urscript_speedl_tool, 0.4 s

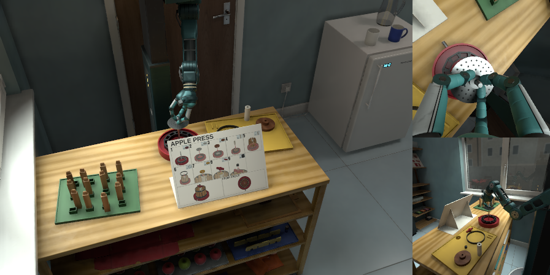R -147 1160 1474, -46 87 -17, -58 -15 80, 16, tips 0 -22 152, 5 3 146, -18 10 151. Base. Camera 1344, 0 65 76, 100 1 0

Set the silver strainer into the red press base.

speedl(in_tool([-0.067, -0.019, 0.121, 0.02, 0.02, 0.02]), a=5)
rq_move(254)
set_thumb([0.000, 0.000, 0.000])
set_index([0.000, 0.000, 0.000])
set_middle([0.000, 0.000, 0.000])
set_base([0.000, 0.000, 0.000])
